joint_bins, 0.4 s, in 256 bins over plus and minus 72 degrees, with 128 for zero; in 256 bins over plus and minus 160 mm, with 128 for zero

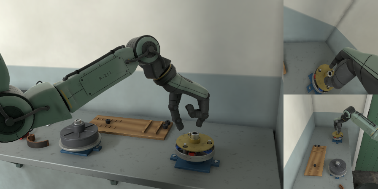R joints 46 5 104 -14 -73 21, 430 -410 123, 2 -3 -100, 38 -92 4, 21, tips 20 28 149, 20 84 150, 8 52 88, -13 49 79. Torso joints 818. Base. Camera -351 -447 493, 92 20 -34, 20 -98 -5

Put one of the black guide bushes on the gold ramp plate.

100 126 130 110 117 158 46 128 128 128 128 128 128 128 129 129 128 128 129 128 128 128 128
